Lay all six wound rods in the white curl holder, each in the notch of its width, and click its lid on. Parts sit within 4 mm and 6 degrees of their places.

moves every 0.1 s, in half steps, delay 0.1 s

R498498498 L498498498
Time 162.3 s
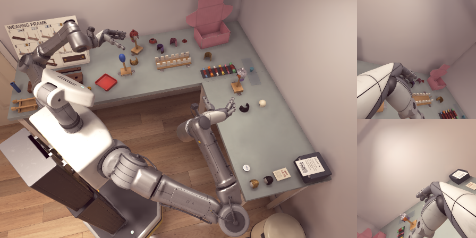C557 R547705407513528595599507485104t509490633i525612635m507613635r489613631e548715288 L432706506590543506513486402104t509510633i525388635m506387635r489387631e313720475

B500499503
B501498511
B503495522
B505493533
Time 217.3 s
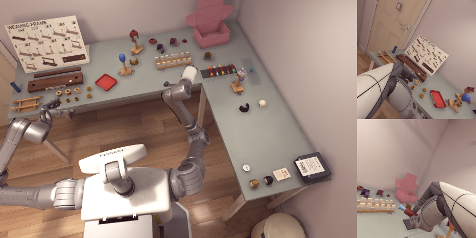C557 R517739476504581559541445573004t516534635i517560635m507549568r489546560e531790401 L359739427556543571582486444104t509510633i525388635m506387635r489387631e302754319

R502456498t496515496e498460500 L502456498e500460502
R502456498t496515496e500458500 L502456498e500458502
R502456498t496515496e500458500 L502454498e500458504
R502458498t496515495e500462500 L502458498e500460502
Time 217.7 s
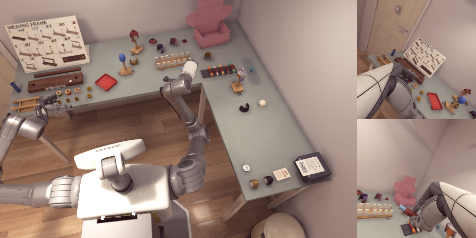C557 R517729476504581559541445573004t516534635i517560635m507549568r489546560e531781401 L359730427556543571582486444104t509510633i525388635m506387635r489387631e302745319

R502460498t496515495e500462498 L502460498e500462502
R502458498t496515495e500460498 L502458498e500460502
R504456498t496515495e500458500 L502454498e500458504
R504458498t496515495e500460500 L502456496e500460504
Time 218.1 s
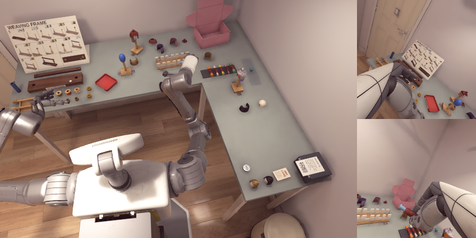C557 R517719476504581559541445573004t516534635i517560635m507549568r489546560e531769401 L359720427556543571582486444104t509510633i525388635m506387635r489387631e302734319

R502460498t496515496e500462498 L502460496e500462502
R502458498t496515496e500460498 L502458498e500460502
R502458498t496515496e500460498 L502456498e500458504
R502458496t496515495e500460500 L502456498e500458504
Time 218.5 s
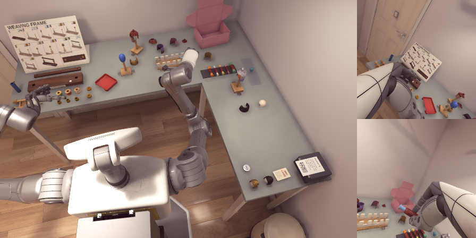C557 R517711476504581559541445573004t516534635i517560635m507549568r489546560e531763401 L359713427556543571582486444104t509510633i525388635m506387635r489387631e302727319

R502458498t496515495e500460500 L502458498e500460504
R502458498t496515495e498460500 L502456498e500460504
R504458498t496515495e498460500 L502456498e500460504
R504460498t496515495e500462500 L504458498e500460504
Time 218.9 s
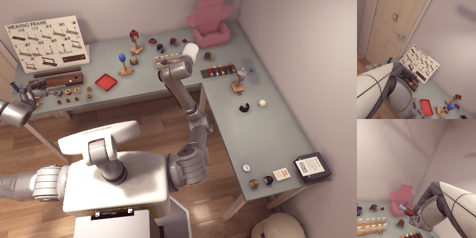C557 R517702476504581559541445573004t516534635i517560635m507549568r489546560e531754401 L359703427556543571582486444104t509510633i525388635m506387635r489387631e302718319

R502460498t496515496e500462500 L504460498e500462504
R502460498t496515496e500462500 L502460498e500462502
R502462498t496515496e500464498 L502462496e500464502
R502468496t496515495e502468494 L502466496e502468500
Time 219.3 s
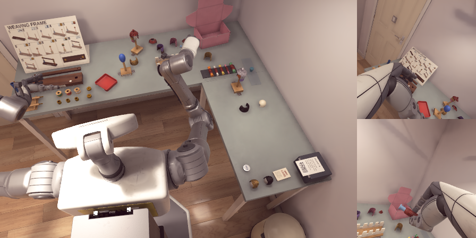C557 R517693476504581559541445573004t516534635i517560635m507549568r489546560e531743401 L359694427556543571582486444104t509510633i525388635m506387635r489387631e302707319

R502476496t496515495e502474492 L502474498e502476500
R504486498t496515495e500486494 L502484498e502486502
Rt496515495
Rt496515495
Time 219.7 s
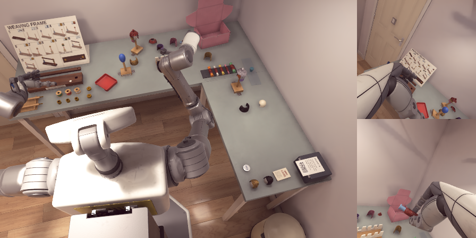C557 R517689476504581559541445573004t516534635i517560635m507549568r489546560e532740400 L359690427556543571582486444104t509510633i525388635m506387635r489387631e302704318

Rt496515496
Rt496515496
Rt496515496
Rt496515495 B501500500
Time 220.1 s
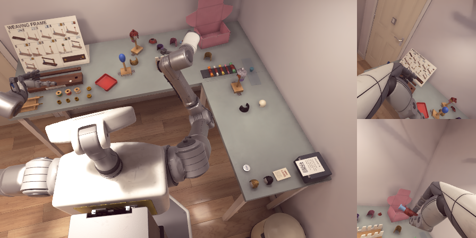C557 R517689476504581559541445573004t516534635i517560635m507549568r489546560e532740400 L359690427556543571582486444104t509510633i525388635m506387635r489387631e302704318

Rt496515495 B507500500
Rt496515495 B517501500
Rt496515495 B528502499
Rt496515495 B537503499
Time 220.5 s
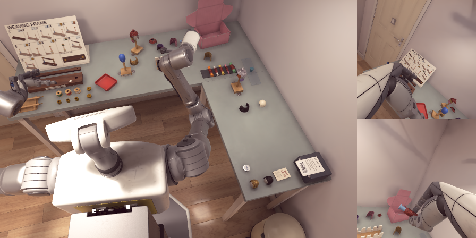C557 R517688478504581559541445572004t516534635i517560635m507549568r489546560e531740403 L359689429556543571582486444104t509510633i525388635m506387635r489387631e302704322

Rt496515495 B545503499
Rt496515496 B549503499
Rt496515496 B551503498
Rt496515496 B552504498
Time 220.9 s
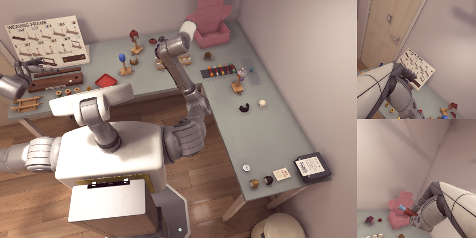C557 R514689498504581558542445573004t516534634i517560635m507549568r489546560e528740421 L356690450556543571582486444104t509510633i525388635m506387635r489387631e299704341

Rt496515495 B549504499
Rt496515495 B544503499
Rt496515495 B538502499
R504494492t496515495 B529502499
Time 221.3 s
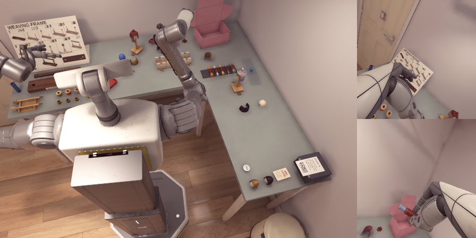C557 R511689521504581558542445573004t516534635i517560635m507549568r489546560e525740446 L353690473557543570581486443104t509510633i525388635m506387635r489387631e295704366

Rt496515495 B519501499
Rt496515496
Rt496515496
Rt496515496
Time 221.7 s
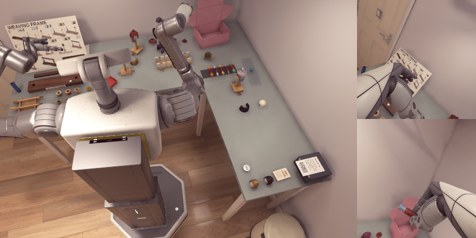C557 R510689528505581558542445572004t516534635i517560635m507549568r489546560e524740451 L352690481557543570581486443104t509510633i525388635m506387635r489387631e294704371

Rt496515495
Rt496515495
Rt496515495
Rt496515495
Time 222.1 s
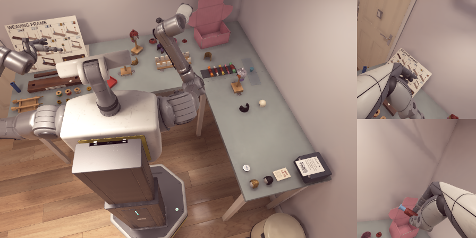C557 R511688527505581559542445572004t516534635i517560635m507549568r489546560e524740451 L352690479557543570581486443104t509510633i525388635m506387635r489387631e294704371

Rt496515495 L504496494
Rt496515496
Rt496515496
R502502500t496515496
